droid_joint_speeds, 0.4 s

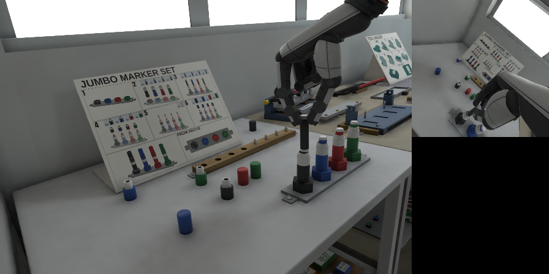R joints -19 -25 124 -8 50 -22, 456 175 1019, 2 1 -100, 90 43 2, 5, tips 21 52 176, 34 78 178, 9 79 178, -14 61 79, -31 60 72. Torso joints 376. Base. Camera 60 553 1167, 87 -37 -32, -42 -90 -10

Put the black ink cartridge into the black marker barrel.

[0.01, 0.00, 0.04, 0.05, -0.06, -0.01, 1.00, 0.000, 0.000, 0.000, 0.000, 0.000, 0.000, 0.000, 0.000, 0.000, 0.000, 0.000, 0.000, 0.000, 0.000, 0.000, 0.000, 0.000, 0.000, 0.000]
